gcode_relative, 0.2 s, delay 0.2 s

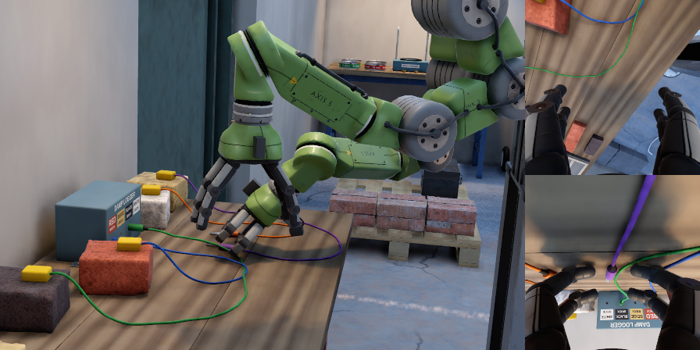R 477 56 17, 66 0 -75, -1 100 0, 43, tips 18 -29 131, 18 30 131, -18 28 131, -18 -28 131. L 383 365 166, 3 -1 -100, -88 -47 -2, 126, tips 18 74 147, 18 -74 147, -18 -74 147, -18 74 147. Base. Camera 169 1551 516, 16 -96 -23, -98 -17 4

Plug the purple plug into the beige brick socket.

T1 G91 G1 X-10.8 Y0.7 Z4.2 A-0.3 B-0.3 C-3.4 S29.1
T1 M100 (index) 0.0 0.8 -0.1
T1 M100 (middle) 0.0 -1.9 0.0
T1 M100 (ring) 0.0 3.2 0.0
